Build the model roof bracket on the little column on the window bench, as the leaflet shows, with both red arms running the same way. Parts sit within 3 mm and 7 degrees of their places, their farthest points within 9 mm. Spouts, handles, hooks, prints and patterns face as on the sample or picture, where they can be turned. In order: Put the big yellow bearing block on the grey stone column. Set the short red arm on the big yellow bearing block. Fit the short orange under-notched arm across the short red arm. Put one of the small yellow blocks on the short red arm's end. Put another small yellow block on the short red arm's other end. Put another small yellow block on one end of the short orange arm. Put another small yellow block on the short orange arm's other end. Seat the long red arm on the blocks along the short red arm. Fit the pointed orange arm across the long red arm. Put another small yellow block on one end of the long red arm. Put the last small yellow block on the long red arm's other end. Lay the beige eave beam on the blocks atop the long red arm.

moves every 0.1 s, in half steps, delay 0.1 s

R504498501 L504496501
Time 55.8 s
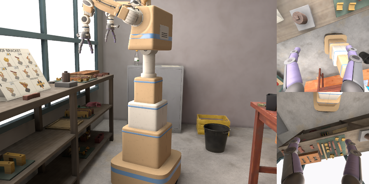C510 R438476773500600500456500410126t500426646i500574647e491397793 L400500698500600500544500590126t500575646i500426647e419412650

B500500502
B501500507
B502501514
B503501521
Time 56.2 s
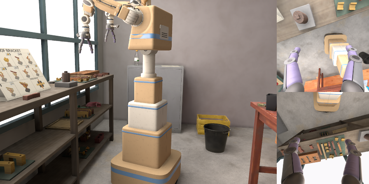C510 R437476772500600500457500410126t500426646i500574647e490397792 L400500697500600500543500590126t500575646i500426647e420412650

B504502528
B504502536
B505503542
B506503548
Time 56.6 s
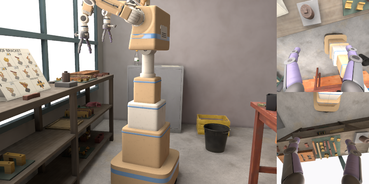C510 R431476764500600500465500406126t500426646i500574647e482397789 L400500686500600500535500594126t500575646i500426647e423412642

B507503553
B508503560
B508504564
L503498502 B508505570
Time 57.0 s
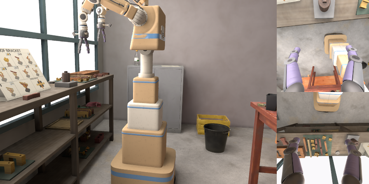C510 R421476748500600500481500402126t500426646i500574647e468397782 L403500667500600500519500598126t500575646i500426647e432412628

B509505573
B510505579
B510505581
B510505583
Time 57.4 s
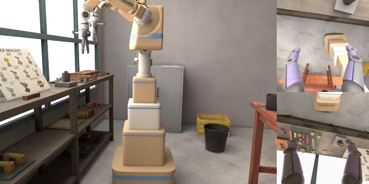C510 R411476725500600500502500400126t500426646i500574647e451397769 L412500641500600500498500600126t500575646i500426647e449412610

B511505585
B511506589
B511506589
B511506587
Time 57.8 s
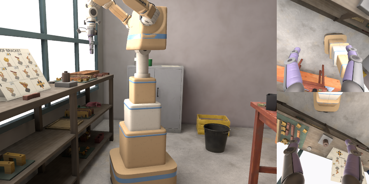C510 R407476697500600500527500404126t500426646i500574647e434397749 L428500616500600500473500596126t500575646i500426647e472412595

B511506589
B511506588
B510505585
B510505582
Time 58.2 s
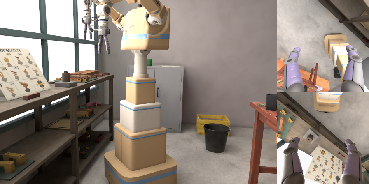C510 R410476668500600500550500414126t500426646i500574647e423397725 L451500595500600500450500586126t500575646i500426647e498412585

B510505582
B510505579
B509505573
B509505570
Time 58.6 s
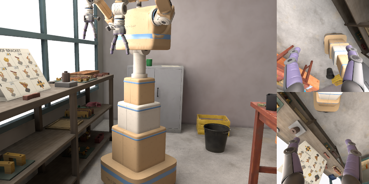C510 R420476640500600500571500430126t500426646i500574647e418397696 L479500580500600500429500570126t500575646i500426647e530412584

B508504564
B507503559
L499496504 B506503553
B506503548
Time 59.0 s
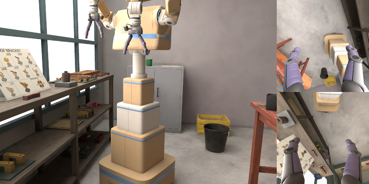C510 R430476625500600500581500441126t500426646i500574647e419397683 L497500575500600500419500559126t500575646i500426647e545412586

B506503542
B505502534
B503501528
B502501521
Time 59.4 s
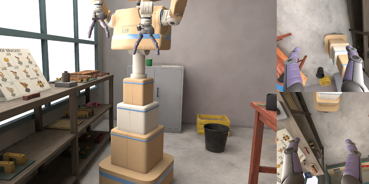C510 R439476615500600500587500451126t500426646i500574647e421397670 L511500573500600500413500549126t500575646i500426647e558412590

B502501514
B501500506
hold
hold
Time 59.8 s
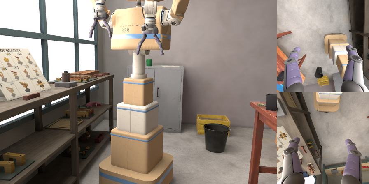C510 R441476612500600500589500454126t500426646i500574647e422397665 L515500573500600500411500546126t500575646i500426647e563412591

hold
hold
hold
hold
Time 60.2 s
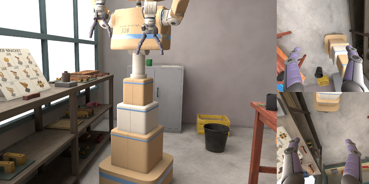C510 R441476613500600500589500454126t500426646i500574647e422397665 L515500573500600500411500546126t500575646i500426647e563412591

R498500506501500498500
R496502509502500494500
R494506513502498489500
R494510517504498486500
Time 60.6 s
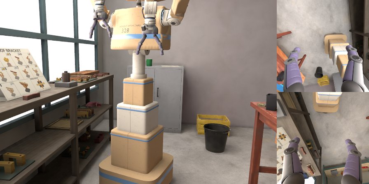C510 R441476613502600501589498454126t500426646i500574647e421398666 L515500573500600500411500546126t500575646i500426647e563412591

R492512523506498480500
R490514527506498476500e440530504
R486516529504498472500e428538508
R483518534504498469500e422544514
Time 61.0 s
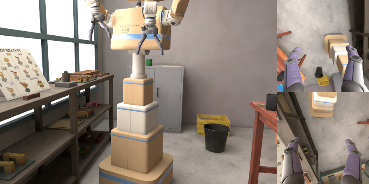C510 R440479617517598505589487456126t500426646i500574647e411401667 L515500573500600500411500546126t500575646i500426647e563412591

R480518537504498464500e416548522
R475518541502498463500e414556530
R472518544501500462500e412566540
R466520549499504461500e412570555
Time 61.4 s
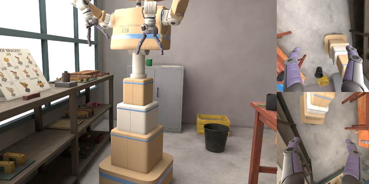C510 R436483624540591507583466456126t500426646i500574647e393411672 L515500573500600500411500546126t500575646i500426647e563412591

R459518552496506462500e415572569
R453518558492508464500e422572583
R447518563490512467500e430576597
R441520569488514471500e440570611
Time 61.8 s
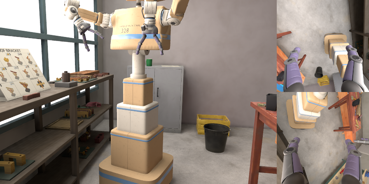C510 R428487635563577501569444454126t500426646i500574647e375426687 L515500573500600500411500546126t500575646i500426647e563412591

R438520574488516478500e454564618
R434520583488520482500e467556631
R434520591488522490500e484544638
R434518598488522497500e497522641
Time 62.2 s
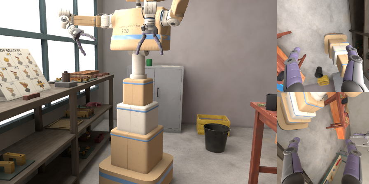C510 R414491650573566485554430452126t500426646i500574647e364440713 L514500573500600500411500546126t500575646i500426647e563412592

R438520603491522503500e512506639
R443512606493520510500e526488632
R450508610497518515500e537480622
R455504614501516520500e547464614
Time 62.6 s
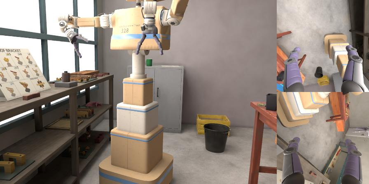C510 R400495674565569468549429449126t500426646i500574647e369440751 L514500573500600500411500546126t500575646i500426647e563412591

R456502612504514527500e554448600
R450498610507510533500e559436579
R445494607510504540500e559428563
R441490609515498543500e559420545
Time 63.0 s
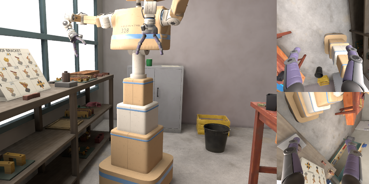C510 R390496694549580466557441443126t500426646i500574647e378431766 L515500573500600500411500546126t500575646i500426647e563412591

R443482602519494544500e554420528
R449474593522490543500e551422514
R456468586524486540500e549422506
R464464574523486534500e544430495
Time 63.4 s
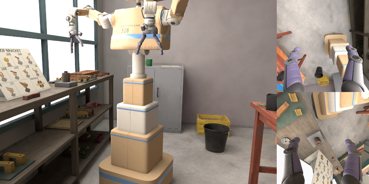C510 R376492717520596482576473441126t500426646i500574647e394410774 L514500573500600500411500546126t500575646i500426647e562412591

R470464561522486529500e536438488
R476466551520488525500e531448485
R482470538517490518500e523460486
R489476528513492513500e515472488
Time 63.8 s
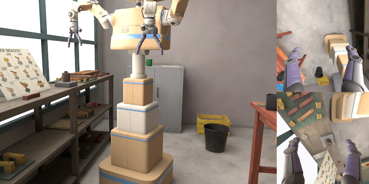C510 R370486728504600495583494445126t500426646i500574647e400401773 L514500573500600500411500546126t500575646i500426647e562412591

R495484516507494507500e507482490
R500492507
R502496504502500501500
hold
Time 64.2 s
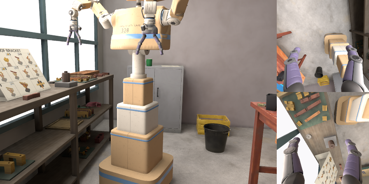C510 R369484731500600500585500448126t500426646i500574647e402397771 L514500573500600500411500546126t500575646i500426647e562412591

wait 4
R504496501
R506494502
hold
hold
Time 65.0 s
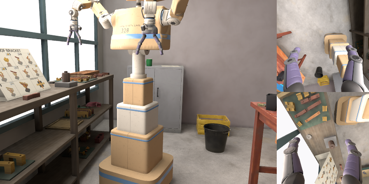C510 R369484731500600500585500448126t500426646i500574647e402396771 L514500573500600500411500546126t500575646i500426647e562412591

hold
R492514516t500507500i500493500
R481534533t500512500i500488500
R468556553t500511500i500489500
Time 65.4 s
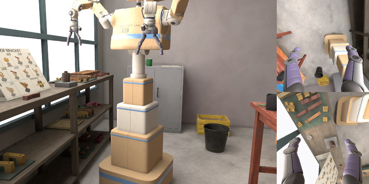C510 R368486733500600500585500448123t500430646i500569647e402397772 L515500573500600500411500546126t500575646i500426647e562412591

R460570569t500509499i500490499
R453580579t500506500i500489500
R450584584t500505500i500489500
R449588586501500503500t500506500i500488500
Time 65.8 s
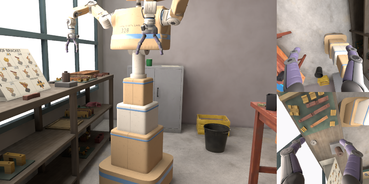C510 R359501747501600500585499448097t500442646i500555647e399404775 L514500573500600500411500546126t500575646i500426647e562412591

R449588586t500507500i500489500
R450586584t500508500i500489500
R450586584t500508500i500495500
R448584583t500508500i500496500
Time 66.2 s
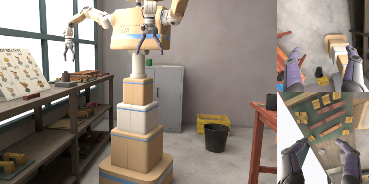C510 R348520764501600499585499448075t500451646i500542647e391414775 L514500573500600500411500546126t500575646i500426647e563412591

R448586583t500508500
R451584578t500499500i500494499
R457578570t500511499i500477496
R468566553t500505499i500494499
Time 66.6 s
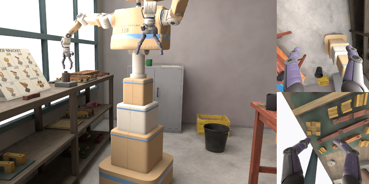C510 R337539781501600499585499448064t500457646i500537646e381429770 L514500573500600500411500546126t500575646i500426647e563412591

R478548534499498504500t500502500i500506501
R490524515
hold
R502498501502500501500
